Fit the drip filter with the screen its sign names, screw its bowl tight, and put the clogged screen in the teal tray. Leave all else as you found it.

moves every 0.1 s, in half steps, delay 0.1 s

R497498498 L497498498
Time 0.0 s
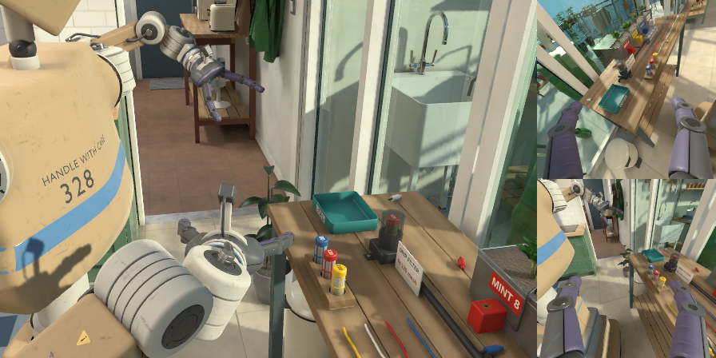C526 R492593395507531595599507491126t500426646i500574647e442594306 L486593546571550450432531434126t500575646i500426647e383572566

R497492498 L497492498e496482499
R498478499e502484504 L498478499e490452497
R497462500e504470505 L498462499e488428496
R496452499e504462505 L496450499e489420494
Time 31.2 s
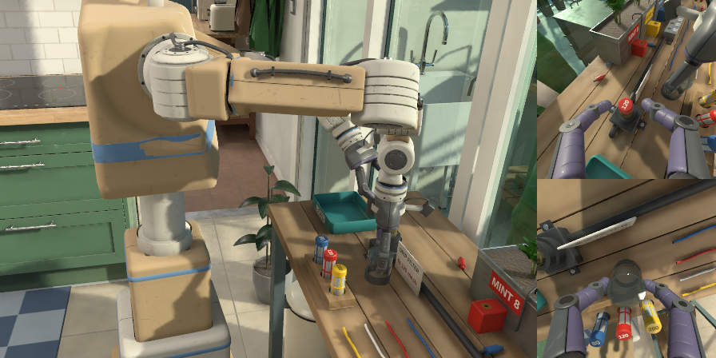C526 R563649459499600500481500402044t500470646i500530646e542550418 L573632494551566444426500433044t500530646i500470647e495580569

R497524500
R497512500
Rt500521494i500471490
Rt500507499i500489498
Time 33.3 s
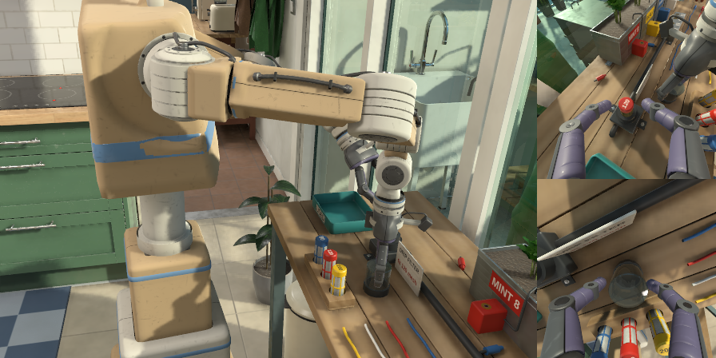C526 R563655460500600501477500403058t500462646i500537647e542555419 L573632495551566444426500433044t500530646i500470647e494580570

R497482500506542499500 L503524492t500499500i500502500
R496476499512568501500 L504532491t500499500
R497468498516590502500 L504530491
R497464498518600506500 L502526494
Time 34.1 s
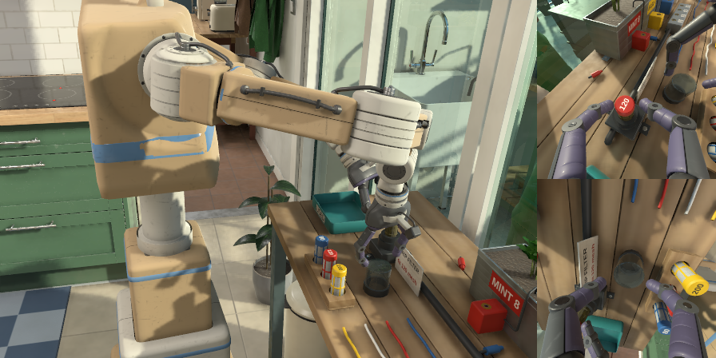C526 R563645459503598519404508474058t500462646i500537647e538556402 L575642492551566444426500433035t500526646i500475647e494582561

R484472501522600524500t500505500 Lt500495500i500505500
R480476500522600527500t500505500i500495500 Lt500499499i500503499
R476478499524598531500t500505500i500495500 Lt500494498i500510497
R473482499525596534500t500505500i500495500 L496478502t500488496i500519493
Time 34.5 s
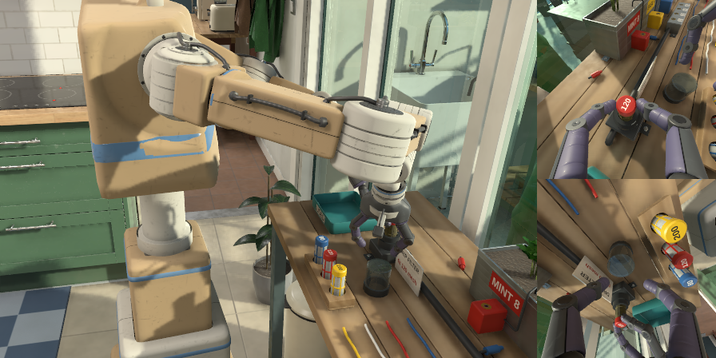C526 R560640459506595531412490546049t500467646i500533647e533557392 L575642492550566444425501433026t500521646i500479647e494582561

R468484499525596537500t500504499i500494499 L496454502t500484494i500523490
R467486500524592538500t500501500i500499500 L492436507497498500500
R467486500526592542500i500499500e468504460 L489428512t500484494i500523491e510474533
R466488499526592545500 L481446531500496500500t500486495i500520492e502486544
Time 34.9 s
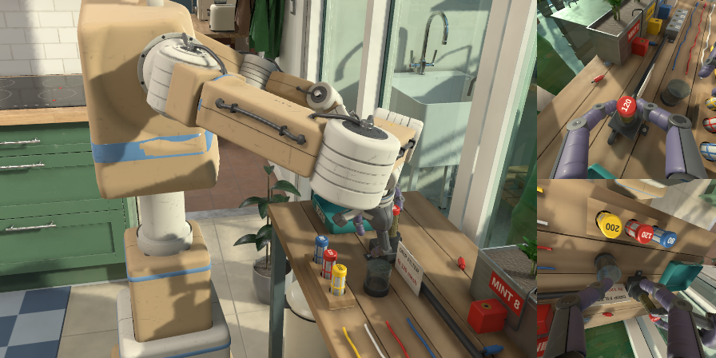C526 R554637459508590543468462587038t500472646i500527646e526560382 L575634492551566444426500433023t500520645i500481646e495580565

R464490498526588548500 L470478553500494500500t500485494i500522491e483520555
R464492501528586552500 L461500574500490500500t500484494
R466494502527584553500 L456512587500488500500
R466498499528582556500 L454518593500488500500
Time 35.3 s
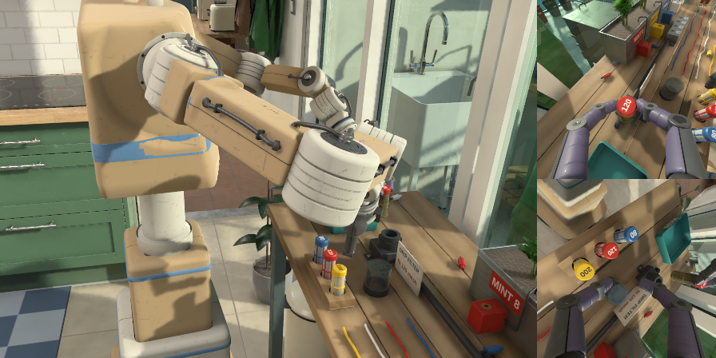C526 R547635459509583555544447573039t500471646i500527646e518561374 L570628503554566447430500429023t500520645i500481646e491583578

R466502499528580559500 L453520595500488500500
R467504497528576559500 L454518590500488500500
R468508499528574562500 L455518589499488502500e443512568
R473508499524562554500 L463516575499490502500e452504556
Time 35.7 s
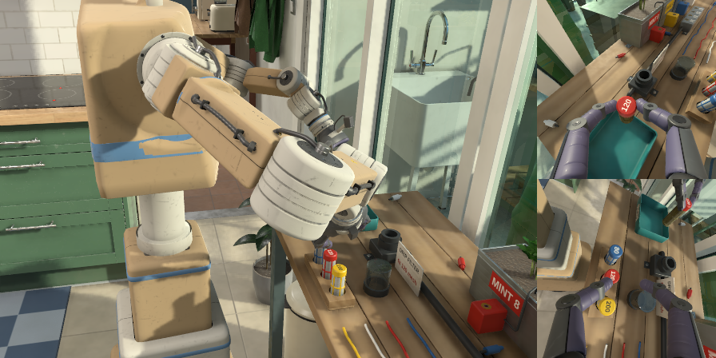C526 R541635459511575565593469520039t500472646i500527646e510561367 L560632523559566453437501423023t500520645i500481646e479590596

R478506499520546540500 L471512558500492500500t500488496i500518494e462502539
R486502499510524523500 L483506532t500489497i500516495
R494498501504508508500 L493500512t500493498i500510497
R499498502502502501500
